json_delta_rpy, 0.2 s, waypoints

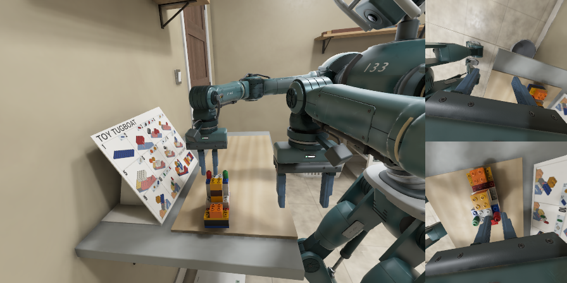R 508 20 125, 0 0 -100, 100 -3 0, 23. L 301 193 137, 0 1 -100, 100 -2 0, 72. Base. Camera 437 571 401, 9 -94 -32, -99 -7 -7

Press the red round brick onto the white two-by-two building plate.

{"right": {"position": {"x": -1.0, "y": 0.2, "z": -1.0}, "grip": 0.27}, "left": {"position": {"x": 0.1, "y": 0.2, "z": -0.1}}}
